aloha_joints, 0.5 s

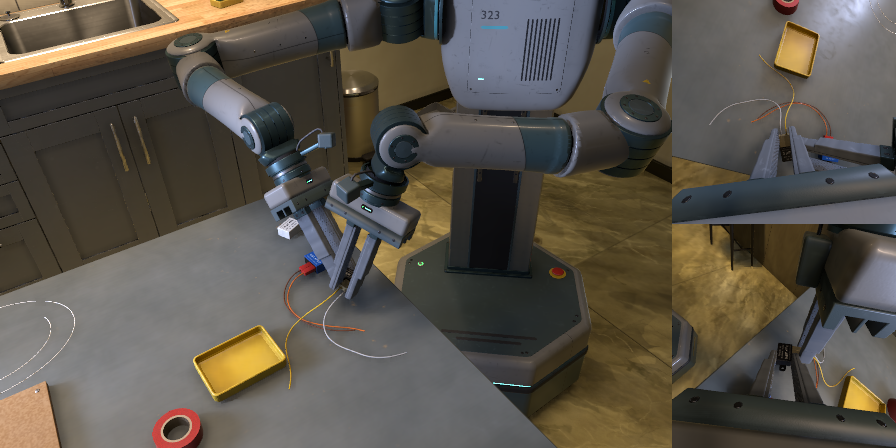R joints 73 70 -78 118 -94 49 -32, 605 -279 39, 41 50 -76, 91 -30 29, 27. L joints 82 -10 -77 67 -108 79 -126, 647 -267 45, 17 -32 -93, -38 -89 24, 19. Torso joints 574. Camera 1310 -102 679, -77 -20 -60, -19 98 -8
[1.427, -0.180, -1.339, 1.165, -1.888, 1.383, -2.206, 0.15, 1.282, 1.220, -1.358, 2.052, -1.635, 0.860, -0.552, 0.21, 0.574]

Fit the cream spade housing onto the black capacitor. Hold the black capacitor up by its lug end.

[1.423, -0.184, -1.338, 1.164, -1.866, 1.403, -2.177, 0.00, 1.285, 1.217, -1.355, 2.047, -1.670, 0.849, -0.529, 0.00, 0.574]
